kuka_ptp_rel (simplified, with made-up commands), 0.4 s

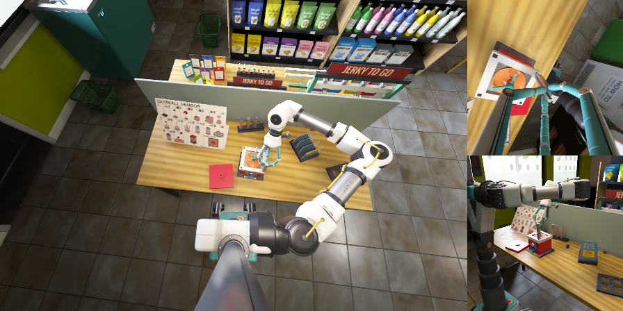R joints 98 52 -100 108 -68 95 64, 357 -164 254, -39 5 -92, -91 13 40, 8, tips 0 -3 198, 12 6 199, -13 7 199. Torso joints 367. Base. Camera 58 -7 1127, 36 2 -93, 3 -100 0

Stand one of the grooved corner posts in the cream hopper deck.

PTP_REL {A1 -0.39, A2 -0.03, A3 -0.11, A4 -0.13, A5 -0.36, A6 -0.28, A7 -0.17}
GRIP(0.0)
